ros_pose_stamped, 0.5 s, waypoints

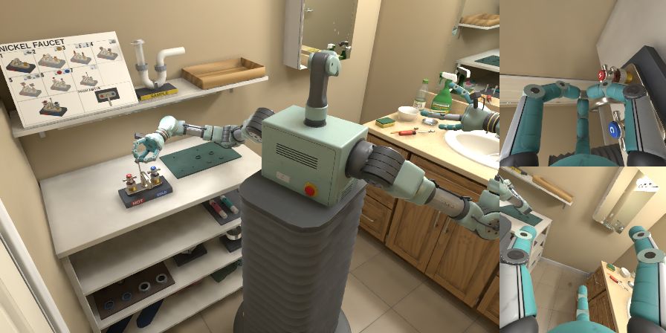R 398 -249 422, 29 95 -9, 95 -30 -4, 142, tips 0 -82 147, 71 41 147, -71 41 147. L -238 648 164, -94 -26 -22, -2 68 -74, 10, tips 0 15 132, 11 -6 132, -10 -5 131. Base. Camera -793 -466 861, 63 56 -54, 66 -75 -1
right_pose: {position: {x: 0.3978, y: -0.2492, z: 0.4225}, orientation: {x: -0.601, y: -0.428, z: -0.535, w: 0.411}}
right_gripper: {position: 0.1421}
right_thumb: {thumb_x: 0.0000, thumb_y: -0.0818, thumb_z: 0.1467}
right_index: {index_x: 0.0707, index_y: 0.0408, index_z: 0.1467}
right_middle: {middle_x: -0.0707, middle_y: 0.0408, middle_z: 0.1467}
left_pose: {position: {x: -0.2384, y: 0.6478, z: 0.1644}, orientation: {x: -0.224, y: -0.747, z: 0.335, w: 0.529}}
left_gripper: {position: 0.0100}
left_thumb: {thumb_x: 0.0000, thumb_y: 0.0154, thumb_z: 0.1320}
left_index: {index_x: 0.0112, index_y: -0.0063, index_z: 0.1321}
left_middle: {middle_x: -0.0095, middle_y: -0.0050, middle_z: 0.1315}
base: {forward: 0.0000, left: 0.0000, turn_left: 0.000}

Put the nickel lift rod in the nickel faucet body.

right_pose: {position: {x: 0.3978, y: -0.2493, z: 0.4224}, orientation: {x: -0.601, y: -0.428, z: -0.535, w: 0.411}}
left_pose: {position: {x: -0.2386, y: 0.6472, z: 0.1580}, orientation: {x: -0.224, y: -0.747, z: 0.335, w: 0.529}}
left_gripper: {position: 0.0000}
left_thumb: {thumb_x: 0.0010, thumb_y: 0.0064, thumb_z: 0.1260}
left_index: {index_x: 0.0003, index_y: 0.0057, index_z: 0.1202}
left_middle: {middle_x: -0.0085, middle_y: -0.0010, middle_z: 0.1295}
